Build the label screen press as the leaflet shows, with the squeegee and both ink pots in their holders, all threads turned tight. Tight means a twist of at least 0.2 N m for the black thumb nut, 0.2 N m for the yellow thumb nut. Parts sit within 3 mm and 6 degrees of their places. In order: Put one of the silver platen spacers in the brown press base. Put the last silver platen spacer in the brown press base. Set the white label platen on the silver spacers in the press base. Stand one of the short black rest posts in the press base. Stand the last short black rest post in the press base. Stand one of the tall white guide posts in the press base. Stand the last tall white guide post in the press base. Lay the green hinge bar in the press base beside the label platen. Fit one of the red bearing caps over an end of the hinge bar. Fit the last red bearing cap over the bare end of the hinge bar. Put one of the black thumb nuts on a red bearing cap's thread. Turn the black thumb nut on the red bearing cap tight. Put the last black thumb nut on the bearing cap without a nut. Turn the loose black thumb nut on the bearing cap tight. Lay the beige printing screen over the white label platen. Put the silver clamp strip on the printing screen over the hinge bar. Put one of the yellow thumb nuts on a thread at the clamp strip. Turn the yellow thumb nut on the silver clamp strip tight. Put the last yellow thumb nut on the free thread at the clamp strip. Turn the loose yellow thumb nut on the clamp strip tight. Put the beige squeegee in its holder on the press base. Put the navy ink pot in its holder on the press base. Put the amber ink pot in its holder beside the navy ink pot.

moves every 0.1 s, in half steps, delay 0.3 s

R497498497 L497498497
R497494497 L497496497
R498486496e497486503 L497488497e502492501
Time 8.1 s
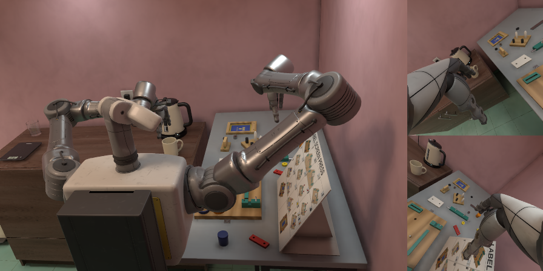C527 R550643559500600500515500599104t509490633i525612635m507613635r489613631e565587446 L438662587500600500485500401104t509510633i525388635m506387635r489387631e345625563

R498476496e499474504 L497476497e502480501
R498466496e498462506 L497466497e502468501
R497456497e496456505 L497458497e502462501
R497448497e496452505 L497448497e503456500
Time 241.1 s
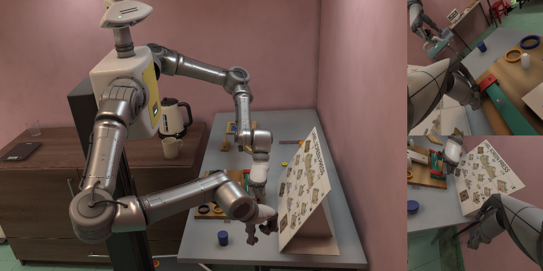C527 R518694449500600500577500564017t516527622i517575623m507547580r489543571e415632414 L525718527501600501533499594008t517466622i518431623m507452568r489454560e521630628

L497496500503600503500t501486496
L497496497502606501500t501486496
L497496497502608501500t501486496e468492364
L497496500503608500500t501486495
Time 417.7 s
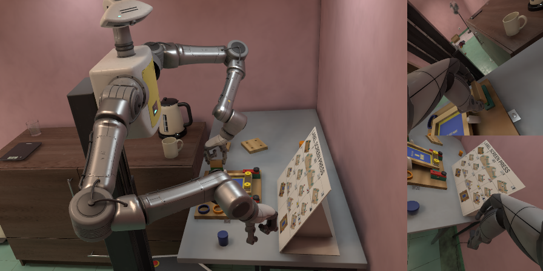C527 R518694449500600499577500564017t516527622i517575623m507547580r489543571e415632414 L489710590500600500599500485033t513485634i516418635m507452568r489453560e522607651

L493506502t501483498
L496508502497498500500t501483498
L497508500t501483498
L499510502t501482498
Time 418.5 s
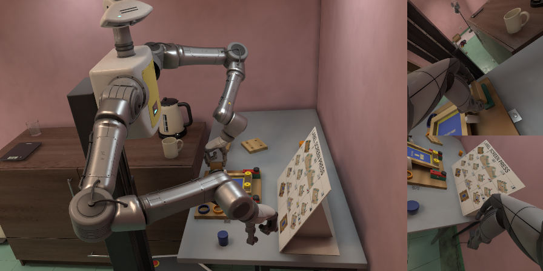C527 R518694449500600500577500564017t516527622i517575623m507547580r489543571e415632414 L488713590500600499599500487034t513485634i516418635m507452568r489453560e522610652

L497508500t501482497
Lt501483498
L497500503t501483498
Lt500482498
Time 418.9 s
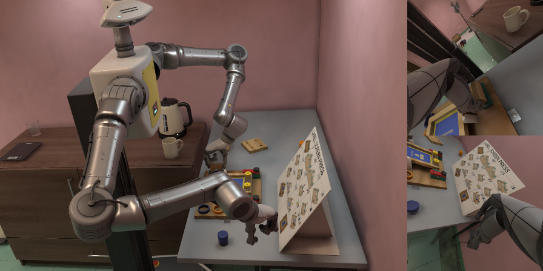C527 R518694449500600500577500564017t516527622i517575623m507547580r489543571e415632414 L489715590500600499599500487033t513485634i516418635m507452568r489453560e521611651

Lt501482498
Lt501482498
Lt500482497
Lt500482497
L499500504t500482498
Lt500482498
Lt500483498
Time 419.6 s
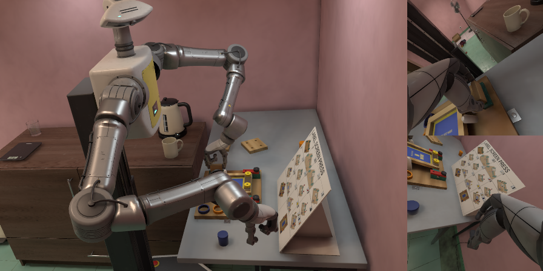C527 R518694449500600500577500564017t516527622i517575623m507547580r489543571e415632414 L488716590500600498599500487033t513485634i516418635m507452568r489453560e521612651

Lt500482498
Lt500482497
Lt500491499i501509499
Lt500501500i500501500
L499498502i500499500
L499496502
Lt500501500i500499500
L496496502i500499500
L496488502t499504500i500495500m500500501
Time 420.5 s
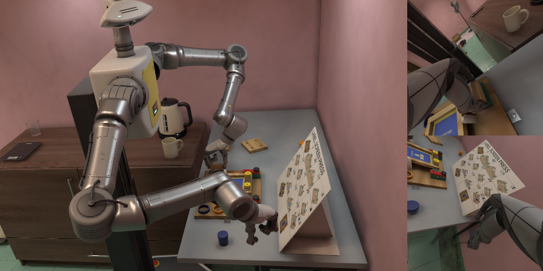C527 R518694449500600500577500564017t516527622i517575623m507547580r489543571e416632414 L489715590500600498599500487036t512487634i516417635m507452568r489453560e521612652

L499478502i500494500m500501506r500502505
L499468502t500502500m500502508
L497462503t500499500m500501508r500501506
L497470503t500498500m500500505r500501506
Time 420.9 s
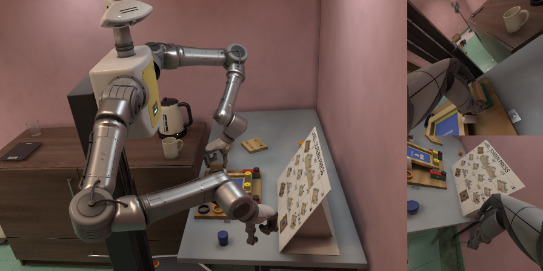C527 R518694449500600500577500564017t516527622i517575623m507547580r489543571e415632414 L488714590500600498599500487039t512488634i516415635m507452568r489453560e521611652

L499486502m500499503r500501505
Lm500500502
Lr500501502
Lm500500501
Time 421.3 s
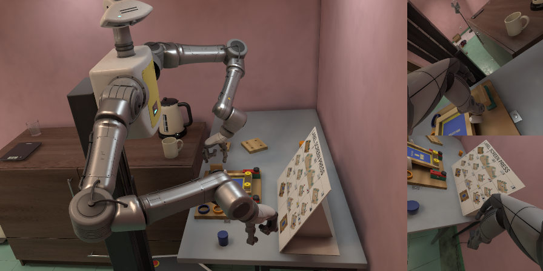C527 R518694449500600500577500564017t516527622i517575623m507547580r489543571e415632414 L489707590500600498599500487041t512489634i516410635m507453578r489455568e521606654

hold
hold
hold
hold
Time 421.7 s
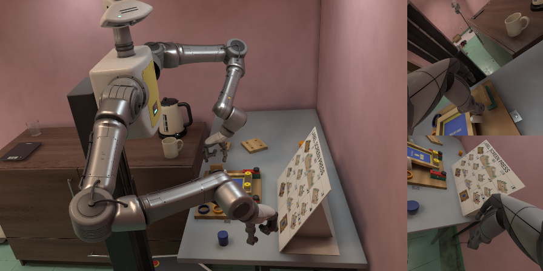C527 R518694449500600500577500564017t516527622i517575623m507547580r489543571e415632414 L489707590500600498599500487041t512489634i516410635m507453580r489457571e522606653

hold
L497490500500498500500i500503500
L498482490500494500500t500498500i500505500
L501486454500480500500i500505500e508500473
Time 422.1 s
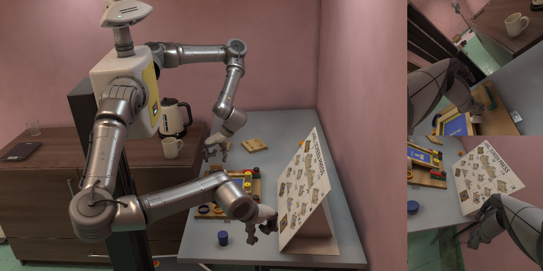C527 R518694449500600500577500564017t516527622i517575623m507547580r489543571e415632414 L489707590500600498599500487041t512489634i516410635m507453580r489457571e522606653

L501496416500464500500e514510454
L501498393500454500500t500498500
L502498386500450500500t500498500
L503500384498450499500t500498500
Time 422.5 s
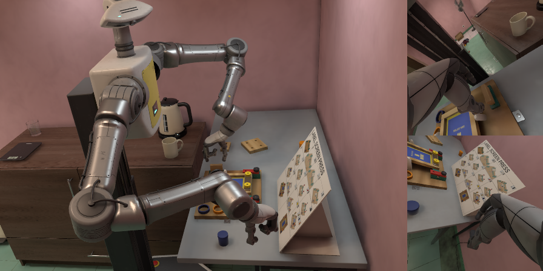C527 R518694449500600499577500564017t516527622i517575623m507547580r489543571e415632414 L489705586500600499600500494037t512487634i516414635m507453580r489457571e522605651

L503500384498450499500t500497500e508520439
L502498386498450499500t500501500i500501500
L502498383498448499500t500496500i501506500m500500499r500500499
L502498383497448497500t500500499i500501500m500500501r500499500
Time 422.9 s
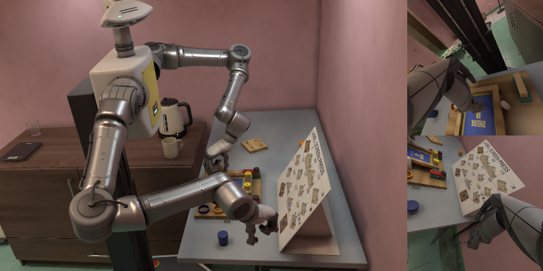C527 R518694449500600500577500564017t516527622i517575623m507547580r489543571e416632414 L489705561500600500596500529035t513486634i516415635m507453580r489457571e525610639

L502498383496448499500t500499500i500501500m500500501
L502498383496448499500t500499500i499497500
L502498386497450497500t500499500i500498500
L502498386497450497500r500501500
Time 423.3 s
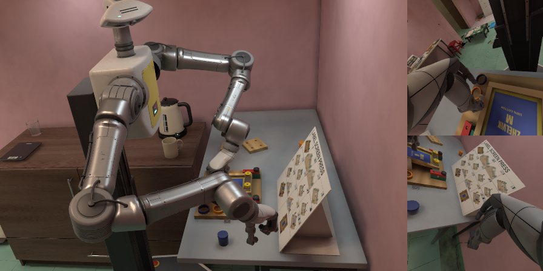C527 R518694449500600499577500564017t516527622i517575623m507547580r489543571e415632414 L490705535500600501578499563031t513483634i517419635m507453580r489457571e525614625

L502500386496450499500
L502504386496450499500
L501512396497454497500
L501528432497468497500
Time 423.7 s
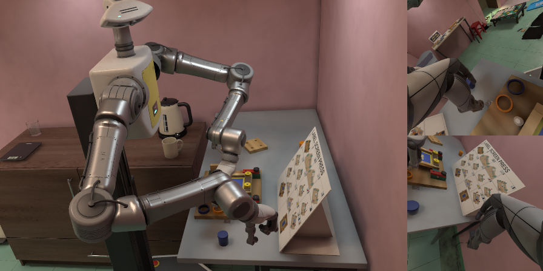C527 R518694449500600499577500564017t516527622i517575623m507547580r489543571e416632414 L491705510500600501550499587032t513483634i516416636m507453581r489456571e522625611

L499540469497484497500
L499536492
L499522502498498499500
hold
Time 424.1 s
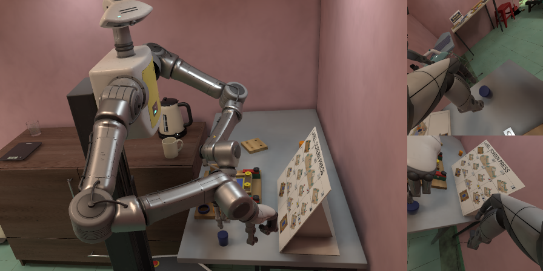C527 R518694449500600500577500564017t516527622i517575623m507547580r489543571e416632414 L491708488499600501520499598032t513482634i516416635m507453581r489457571e512640598

L499502502
hold
hold
hold
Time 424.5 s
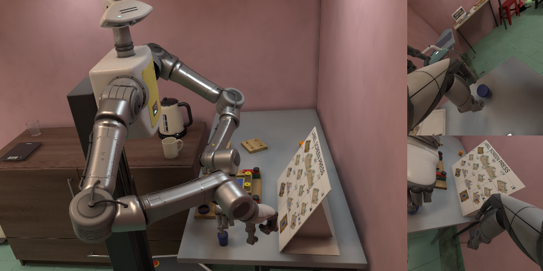C527 R518694449500600499577500564017t516527622i517575623m507547580r489543571e416632414 L492713487499600500518500598032t513483634i516416635m507453581r489457571e510644597

hold
L497496503
hold
hold
hold
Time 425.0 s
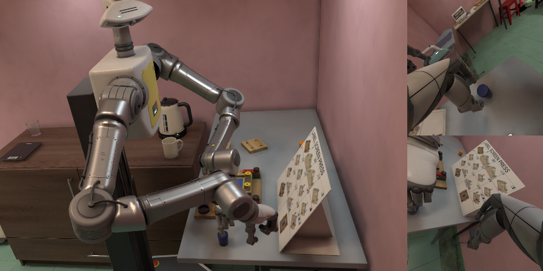C527 R518694449500600500577500564017t516527622i517575623m507547580r489543571e416632414 L492714487500600500518500598032t513483634i516416635m507453581r489457571e509644597

L494508498t501497500i500503500
L487518494t500496500i500504500m500500499
L488530496t500500501i500501500
L494538498t500499500i500502500
L494534501i499500500
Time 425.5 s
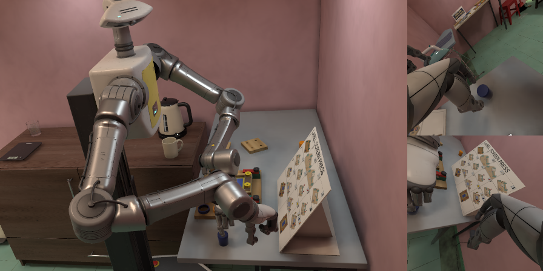C527 R518694449500600500577500564017t516527622i517575623m507547580r489543571e416632414 L491714487500600500518500598031t513482634i516416636m507453581r489457571e509644596

L496522502
L499510502
hold
hold
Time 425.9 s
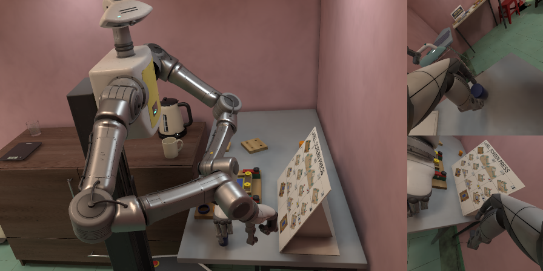C527 R518694449500600500577500564017t516527622i517575623m507547580r489543571e416632414 L490722485500600500518500598027t514480634i516419636m507453580r489457571e506649595

L497498503t500499500i500503500
Lt501496500i501506500
hold
Lt501496500i500506500
Lt500497501i499505500
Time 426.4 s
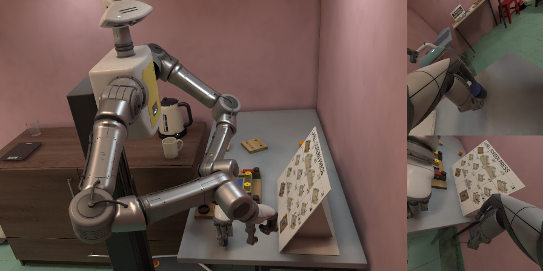C527 R518694449500600500577500564017t516527622i517575623m507547580r489543571e416632414 L490723485500600500518500598027t514479634i516419636m507453580r489457571e505649594

Lt501497501i500506500
Lt500498499i501504499
Lt500492498i501509498m500500498r500499498
Lt501487496i502513496m500500496r500500497
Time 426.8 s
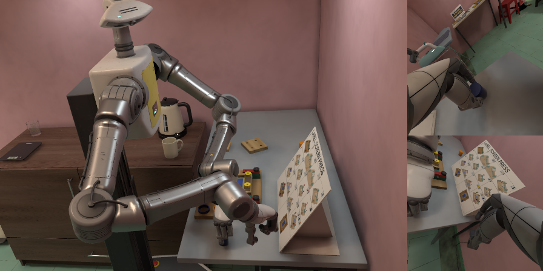C527 R518694449500600500577500564017t516527622i517575623m507547580r489543571e416632414 L490723485500600500518500598020t514475634i516425636m507453580r489457571e505649594

Lt501486497r500500497
Lt501485497i502514496m500500497r500500497
L497488503t501485497m500500497r500500497e507488495
L497476503t501485497m500500497r500500497
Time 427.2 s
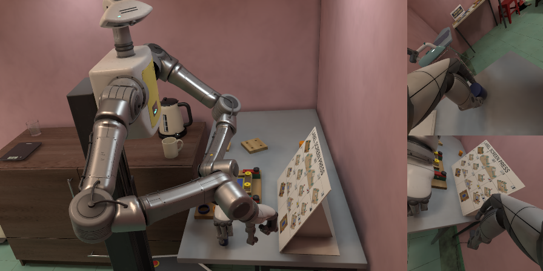C527 R518694449500600500577500564017t516527622i517575623m507547580r489543571e416632414 L490723485500600500518500598018t514475634i517428635m507453578r489456570e505649594

L493456512t501485497m500500497r500500497
L489442527t501485497m500500497r500499497
L476450558t501485497m500500497r500499497
L464468586500498500500t501485497m500500497r500499497
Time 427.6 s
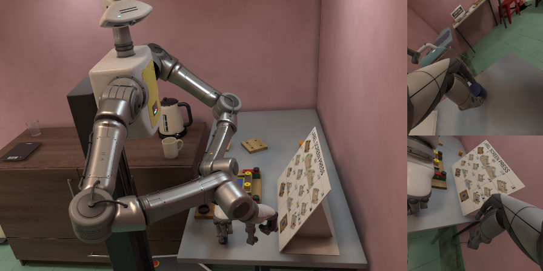C527 R518694449500600500577500564017t516527622i517575623m507547580r489543571e416632414 L490721486500600500518500598017t515474634i517428635m507453574r489457566e506648595

L457484604t501485497m500499498r500499498
L456492609502498501500t501485497m500499498r500499499
L455496607502498501500t501485496m500499499r500498499
L456498603t501485496e489514586
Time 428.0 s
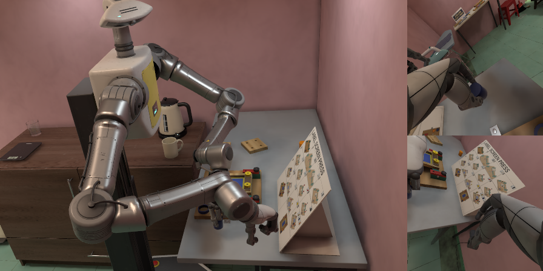C527 R518694449500600500577500564017t516527622i517575623m507547580r489543571e416632414 L485711497500600499517501599017t514474634i517428635m507453570r489455562e510647607

L462510585t501485496e486512571
L474522561502498501500t501485497e481516552
L484524533t501485497e486512527
L493518512t501485497
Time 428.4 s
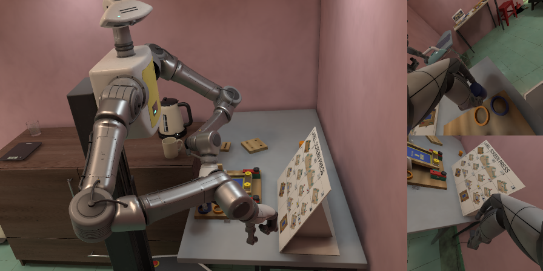C527 R518694449500600500577500564017t516527622i517575623m507547580r489543571e416632414 L476710520500600499516501599018t515474634i517428635m507452568r489453560e508652628

L497510503t501485497
Lt501485497
Lt501485497
Lt501485497
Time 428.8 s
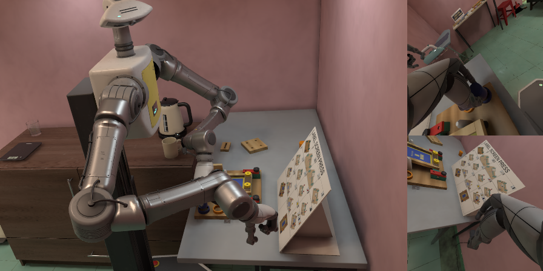C527 R518694449500600500577500564017t516527622i517575623m507547580r489543571e416632414 L473714528500600499515501599018t515474634i517428635m507452568r489453560e505655636

Lt501485496
L498500499498500496500t501485496
L500502497496500492500t501485496
L498504499496500492500t501485497
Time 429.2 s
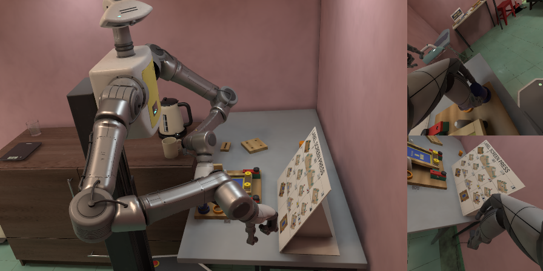C527 R518694449500600500577500564017t516527622i517575623m507547580r489543571e416632414 L473715528500600500515500599018t514474634i517428635m507452568r489453560e505655636

L497506500497500495500t501485497
L497508500
L499510502
L499510502
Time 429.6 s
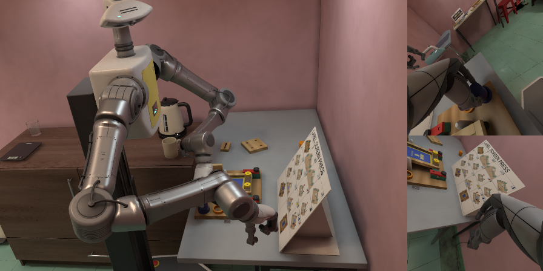C527 R518694449500600500577500564017t516527622i517575623m507547580r489543571e416632414 L473716527504600498515502599018t515474634i517428635m507452568r489453560e503657636

L499498502
hold
hold
hold
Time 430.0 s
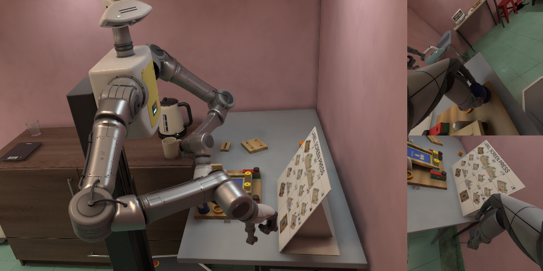C527 R518694449500600499577500564017t516527622i517575623m507547580r489543571e416632414 L473717527505600497515502599018t514475634i517429635m507452568r489453560e502658636

L499500502
hold
L500498500
L500490500
